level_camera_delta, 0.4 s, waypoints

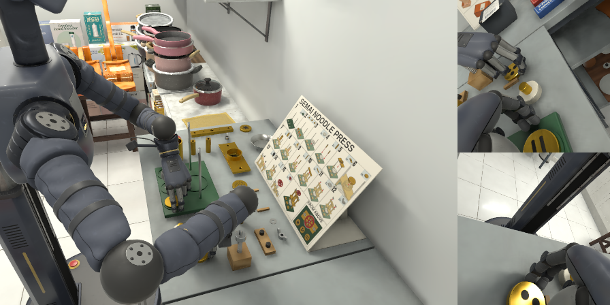R -56 712 552, 0 100 0, -98 0 21, 46, tips 15 14 124, 24 75 125, 6 75 125, -10 40 66, -21 39 59. L -146 694 728, 0 100 0, -42 0 91, 62, tips 15 -8 124, 24 -85 125, 6 -86 126, -10 -40 65, -22 -40 58. Base. Camera 726, 2 57 82, 100 -4 0

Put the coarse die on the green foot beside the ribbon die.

R500501500500500500483t502523496i498488498m500489498r500500495l501501496 L500479500500499500501t500500500i500500500m500499500r500500501l501500502 B500500500
